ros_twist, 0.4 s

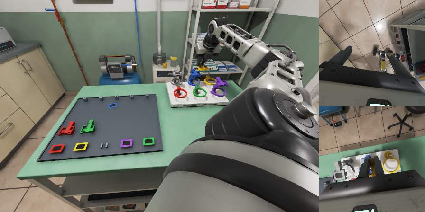R 300 -766 1013, 29 -32 -90, -75 -66 -1, 15. L 420 358 1068, 0 0 -100, 0 -100 0, 110. Base. Head -55 40. Camera 89 -70 1285, 44 -63 -64, -82 -57 0

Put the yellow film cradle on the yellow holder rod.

right_twist: {linear: {x: -0.019, y: -0.030, z: -0.006}, angular: {x: 0.01, y: 0.00, z: -0.06}}
right_gripper: {position: 0.000}
left_twist: {linear: {x: 0.000, y: 0.000, z: 0.000}, angular: {x: 0.00, y: 0.00, z: 0.00}}
left_gripper: {position: 0.110}
cmd_vel: {linear: {x: 0.000, y: 0.000}, angular: {z: 0.000}}
head: {pan: 0.00, tilt: 0.00}
